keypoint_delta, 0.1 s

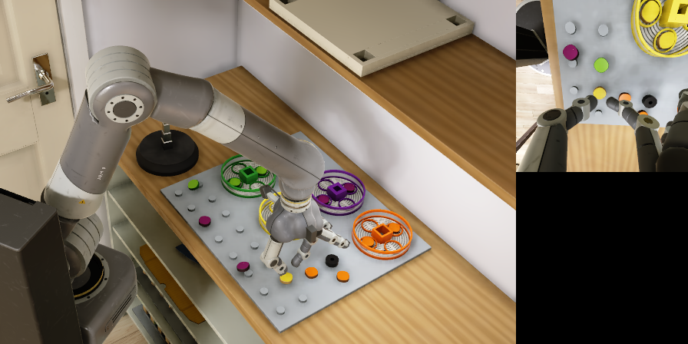R 113 1213 1070, 0 100 0, 82 0 58, 15, tips 0 -20 176, 30 125 157, 0 18 178, -30 125 157. Base. Camera 1283, 3 67 74, 100 -4 0

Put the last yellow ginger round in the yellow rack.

R500505501497499496504499501t500500500i500500500m500500500r500500500 B500500500
